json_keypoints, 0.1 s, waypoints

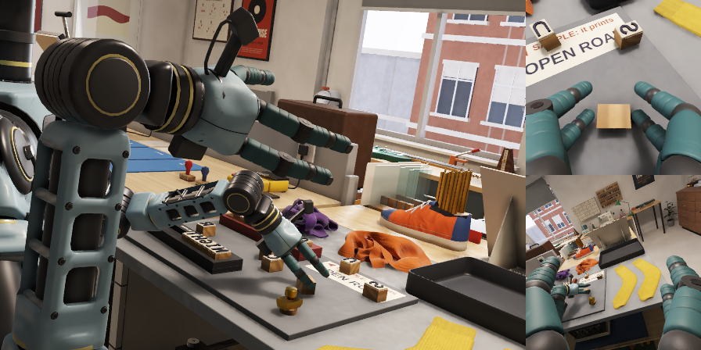R 383 -294 397, 85 51 -12, 44 -82 -37, 112, tips 19 -66 131, 19 66 131, -19 66 131, -19 -66 131. L 600 216 53, 73 1 -69, 2 -100 0, 44, tips 19 30 131, 19 -30 131, -19 -30 131, -19 30 131. Base. Camera 232 -885 458, 21 96 -19, 97 -19 13
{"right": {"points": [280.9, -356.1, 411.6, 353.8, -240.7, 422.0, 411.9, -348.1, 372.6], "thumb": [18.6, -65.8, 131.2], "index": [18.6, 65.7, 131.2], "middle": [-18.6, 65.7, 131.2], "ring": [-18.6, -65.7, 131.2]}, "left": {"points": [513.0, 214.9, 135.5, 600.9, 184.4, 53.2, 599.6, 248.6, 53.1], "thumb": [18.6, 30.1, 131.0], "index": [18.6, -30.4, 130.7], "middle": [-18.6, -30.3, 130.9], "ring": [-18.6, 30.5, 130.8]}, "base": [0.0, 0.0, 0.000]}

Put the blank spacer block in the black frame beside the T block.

{"right": {"points": [281.1, -355.8, 411.6, 354.0, -240.3, 421.9, 412.1, -347.8, 372.7]}, "left": {"points": [512.5, 215.0, 134.6, 600.4, 187.6, 52.4, 599.8, 245.3, 52.8], "thumb": [18.6, 27.0, 130.9], "index": [18.6, -26.9, 130.6], "middle": [-18.6, -26.8, 130.9], "ring": [-18.6, 27.6, 130.7]}, "base": [0.0, -0.3, -0.001]}
